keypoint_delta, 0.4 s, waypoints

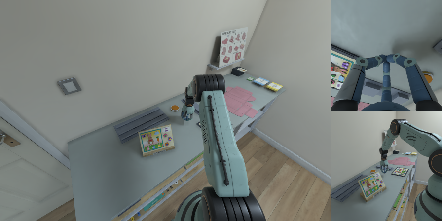R 165 717 668, 0 100 -1, -57 0 82, 5, tips 0 -10 145, 8 4 145, -11 6 144. Base. Camera 769, 0 68 73, 100 0 0

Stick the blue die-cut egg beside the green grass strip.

R612499467498500505504500497t500514491i482491487m518490488 B500500500
